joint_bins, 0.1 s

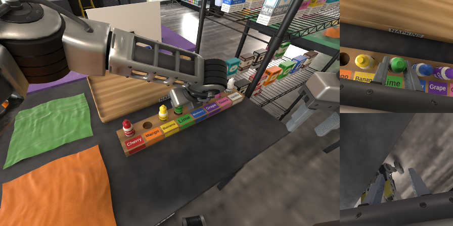R joints 113 93 -95 137 -78 103 -115, 266 -338 167, 0 0 -100, -35 -94 0, 49. L joints 100 -12 -111 81 -110 83 -64, 473 -92 82, 54 18 -82, 32 -95 0, 29. Torso joints 356. Base. Head -8 48. Camera 118 -11 428, 66 -9 -74, -14 -99 0

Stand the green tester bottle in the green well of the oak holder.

128 128 128 128 128 128 128 114 128 129 128 129 128 128 128 53 128 128 128 128 128 128
